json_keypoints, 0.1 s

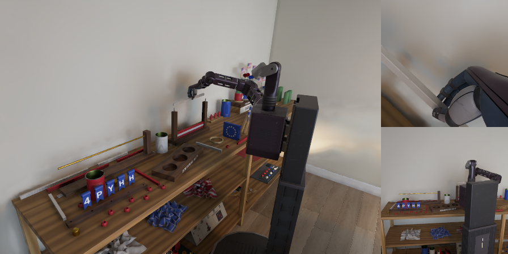R 595 -341 279, 22 -5 -97, 96 -16 22, 8, tips 13 28 104, 18 48 105, 4 47 105, -10 46 102, -23 45 92. Base. Camera -58 1134 701, 38 -85 -37, -91 -41 3
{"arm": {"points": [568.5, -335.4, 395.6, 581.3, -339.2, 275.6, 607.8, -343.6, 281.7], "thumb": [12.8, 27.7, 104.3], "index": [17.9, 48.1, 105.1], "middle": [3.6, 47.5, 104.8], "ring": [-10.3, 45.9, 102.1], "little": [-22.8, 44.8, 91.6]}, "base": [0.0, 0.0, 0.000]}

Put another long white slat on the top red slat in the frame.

{"arm": {"points": [568.5, -335.2, 395.6, 584.9, -339.6, 276.4, 604.2, -342.8, 280.9], "thumb": [11.8, 35.7, 101.3], "index": [17.3, 42.4, 103.3], "middle": [3.1, 46.3, 103.8], "ring": [-10.7, 44.5, 102.1], "little": [-23.6, 45.7, 91.5]}}
